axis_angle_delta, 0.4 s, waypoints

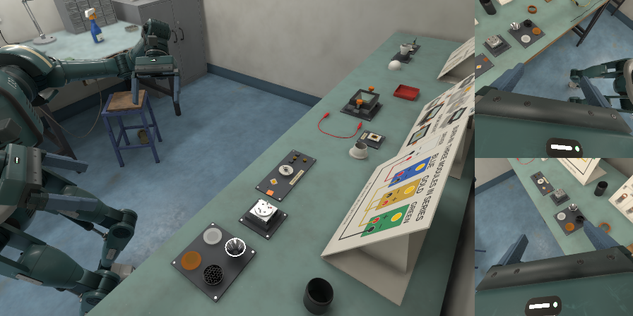R 403 -247 304, 69 35 -64, 49 -87 5, 110. L 458 111 276, -2 -75 -67, -100 7 -4, 110. Base. Camera 690 -609 671, -1 75 -66, 100 -2 -3

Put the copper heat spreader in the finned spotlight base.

right position: 0.0 0.0 -0.9
left position: 0.0 0.0 -0.9
